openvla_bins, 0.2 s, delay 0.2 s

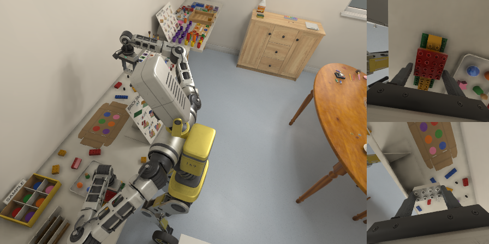R -327 -314 1280, -10 67 74, -88 -40 24, 62. L -367 360 1072, -10 67 73, -95 -28 13, 74. Base. Camera 1892, 10 -67 -74

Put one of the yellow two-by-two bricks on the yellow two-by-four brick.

128 128 128 128 128 128 122 139 105 126 129 123 123 173 128 128 128
